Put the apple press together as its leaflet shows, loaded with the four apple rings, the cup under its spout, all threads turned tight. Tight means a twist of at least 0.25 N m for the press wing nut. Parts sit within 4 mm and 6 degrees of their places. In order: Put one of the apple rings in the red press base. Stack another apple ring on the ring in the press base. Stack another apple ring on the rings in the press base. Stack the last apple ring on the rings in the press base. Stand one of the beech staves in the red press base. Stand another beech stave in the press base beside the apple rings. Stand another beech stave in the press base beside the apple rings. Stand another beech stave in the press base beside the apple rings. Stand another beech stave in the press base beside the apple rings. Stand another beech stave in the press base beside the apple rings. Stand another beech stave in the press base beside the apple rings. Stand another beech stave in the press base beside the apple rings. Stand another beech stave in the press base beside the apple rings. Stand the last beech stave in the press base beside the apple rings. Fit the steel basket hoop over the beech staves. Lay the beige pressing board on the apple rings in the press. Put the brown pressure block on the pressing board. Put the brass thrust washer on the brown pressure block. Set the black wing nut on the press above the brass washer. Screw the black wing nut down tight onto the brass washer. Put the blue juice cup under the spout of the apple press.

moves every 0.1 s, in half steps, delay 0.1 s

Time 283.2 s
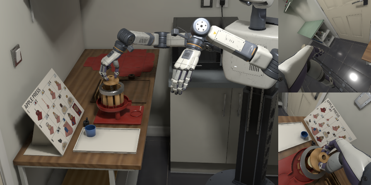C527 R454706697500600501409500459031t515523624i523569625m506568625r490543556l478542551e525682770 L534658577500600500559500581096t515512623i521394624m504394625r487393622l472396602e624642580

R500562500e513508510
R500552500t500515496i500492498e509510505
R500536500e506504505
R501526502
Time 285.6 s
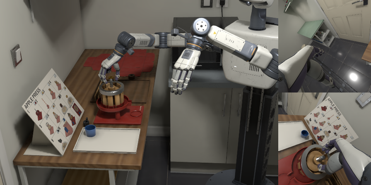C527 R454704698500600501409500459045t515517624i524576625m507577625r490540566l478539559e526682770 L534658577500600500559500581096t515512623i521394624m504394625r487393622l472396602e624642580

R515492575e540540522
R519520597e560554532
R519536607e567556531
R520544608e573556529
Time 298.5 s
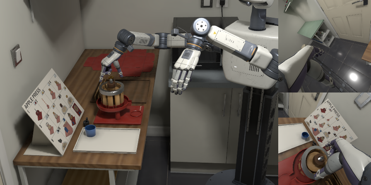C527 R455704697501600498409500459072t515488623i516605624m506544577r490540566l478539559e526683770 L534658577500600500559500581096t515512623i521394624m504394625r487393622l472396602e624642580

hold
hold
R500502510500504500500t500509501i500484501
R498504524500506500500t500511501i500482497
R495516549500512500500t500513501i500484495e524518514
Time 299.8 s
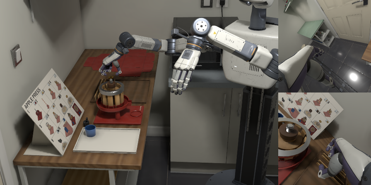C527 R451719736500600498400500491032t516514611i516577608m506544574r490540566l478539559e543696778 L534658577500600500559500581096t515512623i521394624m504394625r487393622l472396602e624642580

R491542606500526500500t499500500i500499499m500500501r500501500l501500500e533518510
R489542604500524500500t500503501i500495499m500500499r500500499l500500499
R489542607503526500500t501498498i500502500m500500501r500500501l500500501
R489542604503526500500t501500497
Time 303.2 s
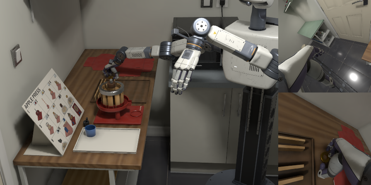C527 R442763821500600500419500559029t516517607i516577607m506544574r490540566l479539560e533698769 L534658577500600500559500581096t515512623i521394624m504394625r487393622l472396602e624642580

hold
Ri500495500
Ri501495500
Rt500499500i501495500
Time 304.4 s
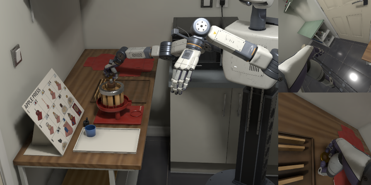C527 R442763821500600500419500559019t517523606i517569607m506544569r490540561l479540556e533698769 L534658577500600500559500581096t515512623i521394624m504394625r487393622l472396602e624642580

R500492500m500500497l500500498
R500484500m500500497r500501498l500501498
R499474498
R501468492500498500500
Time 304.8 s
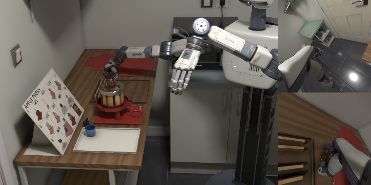C527 R442761821500600500419500559018t518523607i517569608m506544565r490540559l479540553e534698771 L534658577500600500559500581096t515512623i521394624m504394625r487393622l472396602e624642580

R502462470500494500500r499501499l500501499
R505460448500490500500
R509456423500486500500
R511452406500484500500
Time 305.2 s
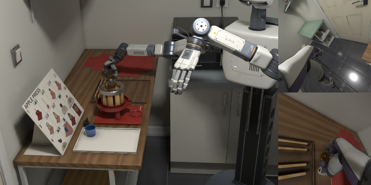C527 R443754814500600500417500555018t518523607i517569608m506544565r490541558l478541552e543700775 L534658577500600500559500581096t515512623i521394624m504394625r487393622l472396602e624642580

R511448396500482500500
R511448393499480498500e532504516
R510450391499480498500e521498511
R510450391499480498500e515496509
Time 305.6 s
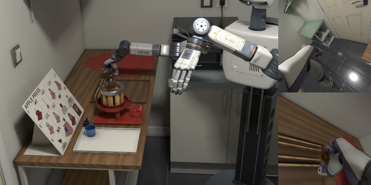C527 R445744795500600501411499545018t518523607i517569608m506544565r490541558l478542552e550702778 L534658577500600500559500581096t515512623i521394624m504394625r487393622l472396602e624642580

R509450394497480500500
R509448394497480500500
R509448394497480500500
R509448394499480498500
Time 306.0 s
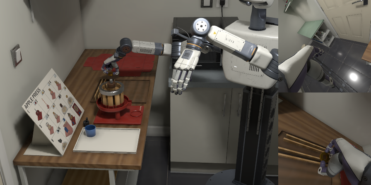C527 R447735774499600500406499533018t518523607i517569608m506544565r490541558l478542552e551702779 L534658577500600500559500581096t515512623i521394624m504394625r487393622l472396602e624642580

R510448391499480498500
R508448393499480498500e475482497
R509450394499480498500e471478495
R511450396500480500500e467476493
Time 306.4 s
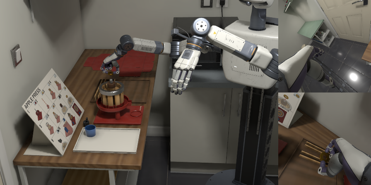C527 R449725753500600500402500520018t518523607i517569608m506544565r490541558l478542552e546699778 L534658577500600500559500581096t515512623i521394624m504394625r487393622l472396602e624642580

R509448394500480500500
R509448394500480500500
R509450394499480498500
R511448393499480498500
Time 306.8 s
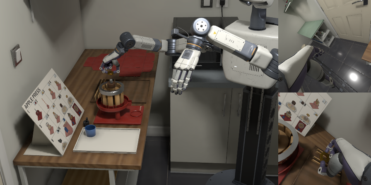C527 R451715733500600501400500507018t518523607i517569608m506544565r490541558l478542552e538694776 L534658577500600500559500581096t515512623i521394624m504394625r487393622l472396602e624642580

R509448394499480498500
R511448396498482501500e447450478
R511452400500482500500
R510460409500484500500
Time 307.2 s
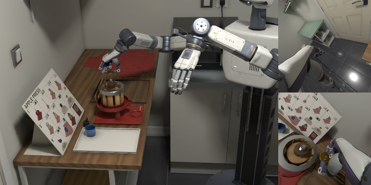C527 R453705712500600500400500494018t518523607i517569608m506544565r490541558l478542552e528685771 L534658577500600500559500581096t515512623i521394624m504394625r487393622l472396602e624642580

R507476427499486498500
R504494446497490500500
R502516470
R502526486500496500500
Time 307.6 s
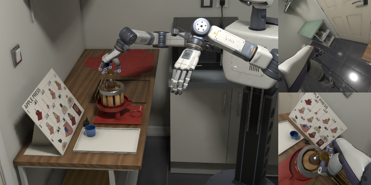C527 R454701699500600500401500486018t518523607i517569608m506544565r490541558l478542552e523679768 L534658577500600500559500581096t515512623i521394624m504394625r487393622l472396602e624642580

R500520497500498500500
R500508500
hold
hold
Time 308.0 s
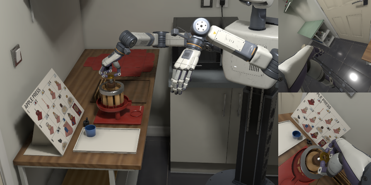C527 R454704698500600500401500485018t518523607i517569608m506544565r490541558l478542552e523680768 L534658577500600500559500581096t515512623i521394624m504394625r487393622l472396602e624642580

R500508500494500499500
R498516501489500499500
R498522501
R498522501494500499500
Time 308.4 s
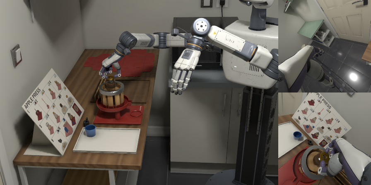C527 R454707697501600495401500485018t518523607i517569608m506544565r490541558l478542552e525682769 L534658577500600500559500581096t515512623i521394624m504394625r487393622l472396602e624642580

R500522500
R500522500t499502499r500501499
R500520500
R500516500
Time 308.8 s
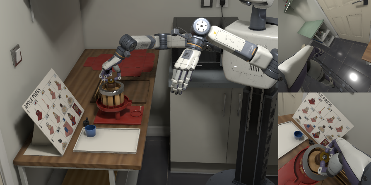C527 R454711697501600494401500485018t518523607i517569608m506544565r490542557l478542552e526684769 L534658577500600500559500581096t515512623i521394624m504394625r487393622l472396602e624642580

R500510500
hold
hold
hold
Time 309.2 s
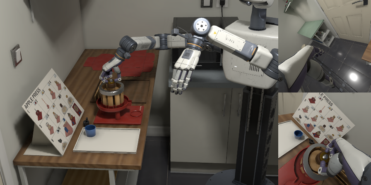C527 R454712697501600494401500485018t517524607i517569608m506544565r490542557l478542552e526684770 L534658577500600500559500581096t515512623i521394624m504394625r487393622l472396602e624642580

Ri500496498
Rt500501500i500499500
Rt500499500i500501500
Rt500496500i500503500
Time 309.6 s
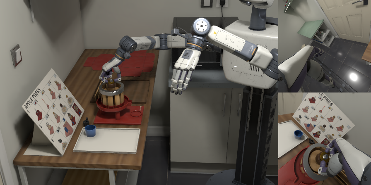C527 R454712697501600494401500485018t517524606i517569608m506544565r490542557l478542552e526684770 L534658577500600500559500581096t515512623i521394624m504394625r487393622l472396602e624642580

Rt499494501i499505500
Rt499495500i499507499m500499504r500499504l500499502
Rt499498500i499504500m500500506l501497503
Rm500500506l500499503
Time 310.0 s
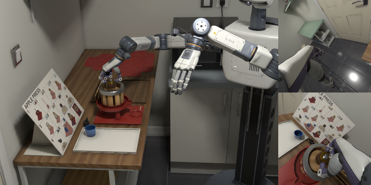C527 R454712697501600494401500485027t516518607i516576608m506543568r490541560l478540554e526684770 L534658577500600500559500581096t515512623i521394624m504394625r487393622l472396602e624642580

Rm500500505r500500502
Rm500500504r500500502l500500502
R500498500r500500502
R500482500r500500502e496486501
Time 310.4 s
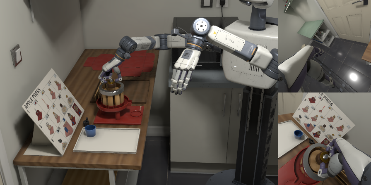C527 R454712697501600494401500485027t516518607i516576608m506543574r490541563l478539557e526684770 L534658577500600500559500581096t515512623i521394624m504394625r487393622l472396602e624642580

R500464500r500500502l500500502e493486498
R500440500r500500502e487482493
R500428500
R500434500r500499501l501500501
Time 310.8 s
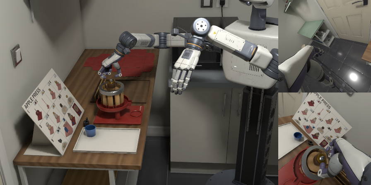C527 R454702697501600494401500485027t516518607i516576608m506544574r490541565l478539558e524681769 L534658577500600500559500581096t515512623i521394624m504394625r487393622l472396602e624642580

R500454500r500499501
R500476500l501500501
hold
hold
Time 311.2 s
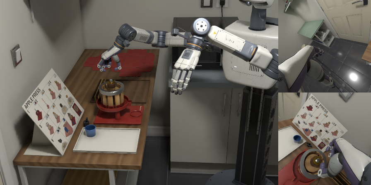C527 R454696697501600494401500485027t516518607i516576608m506544574r490540566l479539559e522679767 L534658577500600500559500581096t515512623i521394624m504394625r487393622l472396602e624642580

hold
B502501500
B508505500
B518510500
B528516500
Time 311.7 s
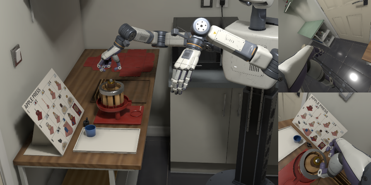C527 R454696696501600494401500485027t516518607i516576608m506544574r490540566l479539559e522679764 L534658576500600500559500581096t515512623i521394624m504394625r487393622l472396602e623642576

B536521500
B543525500
B550529500
B555532500
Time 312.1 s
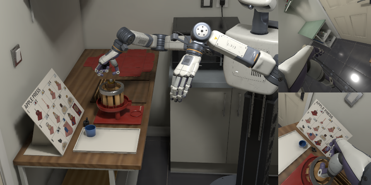C527 R452696677501600494401500485027t516518607i516576608m506544574r490540566l479539559e520679744 L532658557500600500559500581096t515512623i521394624m504394625r487393622l472396602e621642557

B559534500
B561535500
B561535500
B559534500
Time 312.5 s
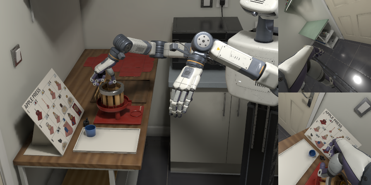C527 R449696649501600494401500485027t516518607i516576608m506544574r490540566l479539559e517679715 L529658528500600500559500581096t515512623i521394624m504394625r487393622l472396602e618642528

B556533500
B552531499
B547527499
B541523500
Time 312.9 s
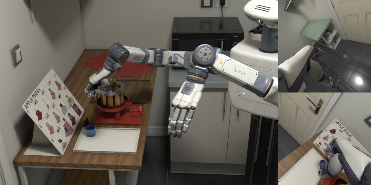C527 R446696622501600494401500485027t516518607i516576608m506544574r490540566l479539559e514679690 L526658502500600500559500581096t515512623i521394624m504394625r487393622l472396602e615642502

B532519500
R499500506500500500500 B523514500
B514508500
hold
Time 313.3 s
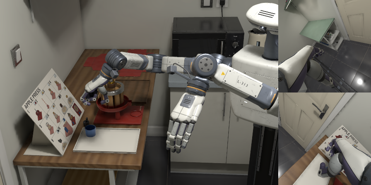C527 R445696607501600495401500485027t516518607i516576608m506544574r490540566l479539559e513679677 L524659487500600501559499581096t515512623i521394624m504394625r487393622l472396602e614642490

hold
hold
hold
hold
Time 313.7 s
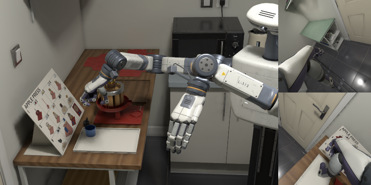C527 R445696608501600494401500485027t516518607i516576608m506544574r490540566l479539559e513679678 L524658488500600500559500581096t515512623i521394624m504394625r487393622l472396602e614642490

hold
Rt500499502i500501503m500500502
Rt501494510i501509512m499502516
Rt501484516i501520516m499515536
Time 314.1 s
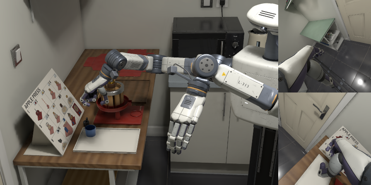C527 R445696607501600495401500485028t516518608i516577610m506543575r490540566l479539559e513679677 L524658487500600500559500581096t515512623i521394624m504394625r487393622l472396602e614642490

Rt499475514i506523513m499547547
Rt498477507i506519504m501559534
Rt500486501i504507500m501542514
Rt499494499i503503499m501524501
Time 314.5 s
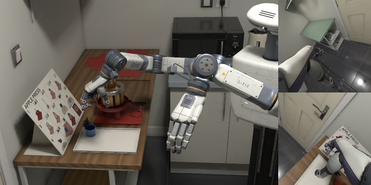C527 R445696607501600495401500485092t515491624i521603625m505592626r490540566l479539559e513679677 L524658487500600500559500581096t515512623i521394624m504394625r487393622l472396602e614642490

hold
hold
R498502507500502500500t500503501i501500500m500497500
R493508518500506500500t500516501i500490500m500488500
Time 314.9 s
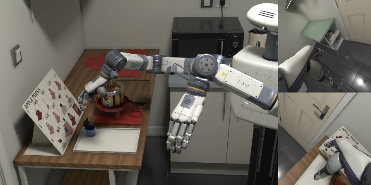C527 R445696608501600495401500485096t515488623i523602625m506606625r490540566l479539559e513679677 L524658487500600500559500581096t515512623i521394624m504394625r487393622l472396602e614642490

R485526539502512499500i500490500m500488500
R478544560502518499500t500512500i500492499m500488500
R472558575502524499500t500511500i500492499m500488500
R471564583503528500500t500513500i500489500m500488500
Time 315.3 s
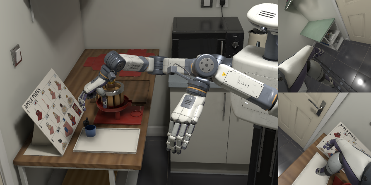C527 R441702616501600495400501494073t515504624i523591626m506592625r490540566l479539559e517684680 L525658487500600500559500581096t515512623i521394624m504394625r487393622l472396602e614642490

R468566586503528500500t500507500i500488500m500488500
R468566586503528500500t500504500i500494500m500495500e528522516
R468566586503528500500t500503500i500495500m500495500e524516514 L500500500
R469564587503528500500i500497500m500497500e521516511
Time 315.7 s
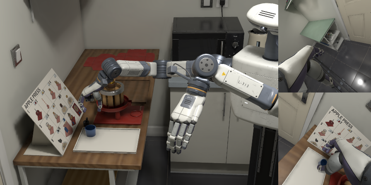C527 R435715633501600496401501513051t515514624i523580625m506580625r490540566l479539559e522689683 L524658487500600500559500581096t515512623i521394624m504394625r487393622l472396602e614642490

R469566587503528500500t500499500i501500500m501500500e518516507
R469566587503528500500t500504500i500497500m500497500r500500499l500500499e512514503
R468566586503528500500t500499500i500499500m501500500r500500501l500499500e510510503
R468566586503528500500t500505500i500497500m500497500r500500499l500500499e502508499
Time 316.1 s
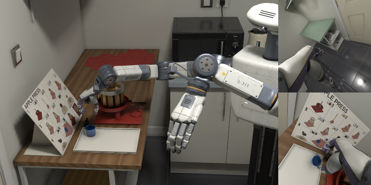C527 R429727650500600498405501531046t515516625i524577626m506577625r490540565l479539559e525692683 L524658487500600500559500581096t515512623i521394624m504394625r487393622l472396602e614642490

R466566587503528500500t499500500i500500499m500499500r500500501l500500501e496504495
R468566586503528500500t500501500i500501500m499500500e491502492
R470558576503524500500t500499500i500501500m500501500
R474550565501520502500
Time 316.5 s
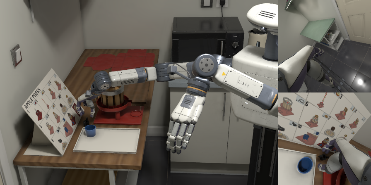C527 R423740667501600499413501549044t515518625i524577625m506576625r490540566l478539560e523692682 L524658487500600500559500581096t515512623i521394624m504394625r487393622l472396602e614642490

R481538547501516502500
R489528531501510502500
R495512514
R498504504501502502500
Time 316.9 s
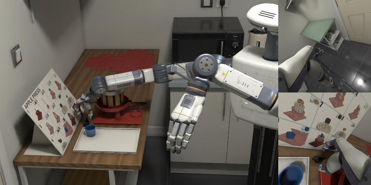C527 R419747676500600500417500556045t515517625i524577625m506577625r490540566l478539560e521693680 L524658487500600500559500581096t515512623i521394624m504394625r487393622l472396602e614642490

hold
hold
R500514500
R501528502
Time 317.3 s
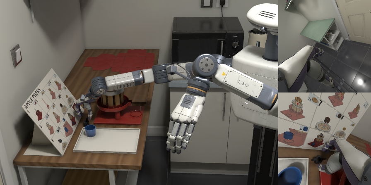C527 R419748676500600500418499557045t515517625i524577625m506577625r490540566l478539560e521693680 L524658487500600500559500581096t515512623i521394624m504394625r487393622l472396602e614642490

R501542504
R500544503
R500538500
R500526500
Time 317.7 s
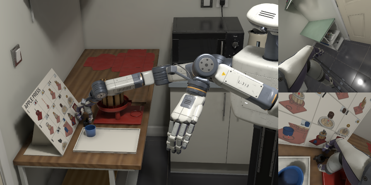C527 R419755676500600500418500557045t515517625i524577625m506577625r490540566l478539560e521695678 L524658487500600500559500581096t515512623i521394624m504394625r487393622l472396602e614642490

R500514500500500500500
hold
hold
Rt500505500i500495500m500495500
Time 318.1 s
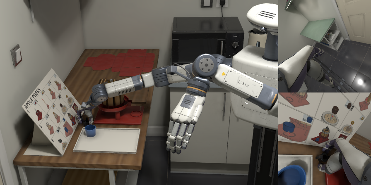C527 R419758676500600500418500557045t515517625i524577625m506577625r490540566l478539560e521696678 L524658487500600500559500581096t515512623i521394624m504394625r487393622l472396602e614642490

hold
Rt500505500i500495500m500495500
Rt500505500i500495500m500495500
Rt500504500i500495500m500495500
